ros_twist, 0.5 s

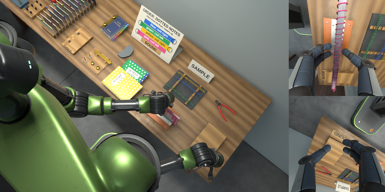R 348 -424 163, 0 0 -100, -56 83 0, 30, tips 0 -24 146, 12 23 146, -12 23 147. L 437 -100 129, 0 0 -100, 100 -3 0, 27, tips 0 22 146, 12 -21 147, -12 -21 147. Base. Camera 89 -273 1336, 26 23 -94, 65 -76 -1

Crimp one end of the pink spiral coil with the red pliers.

right_twist: {linear: {x: 0.000, y: 0.000, z: 0.000}, angular: {x: 0.00, y: 0.00, z: 0.00}}
right_gripper: {position: 0.030}
right_thumb: {thumb_x: 0.000, thumb_y: 0.000, thumb_z: 0.000}
right_index: {index_x: 0.000, index_y: 0.000, index_z: 0.000}
right_middle: {middle_x: 0.000, middle_y: 0.000, middle_z: 0.000}
left_twist: {linear: {x: 0.000, y: 0.000, z: 0.000}, angular: {x: 0.00, y: 0.00, z: 0.00}}
left_gripper: {position: 0.010}
left_thumb: {thumb_x: 0.000, thumb_y: -0.014, thumb_z: 0.000}
left_index: {index_x: 0.000, index_y: 0.013, index_z: 0.000}
left_middle: {middle_x: 0.000, middle_y: 0.013, middle_z: 0.000}
cmd_vel: {linear: {x: 0.000, y: 0.000}, angular: {z: 0.000}}
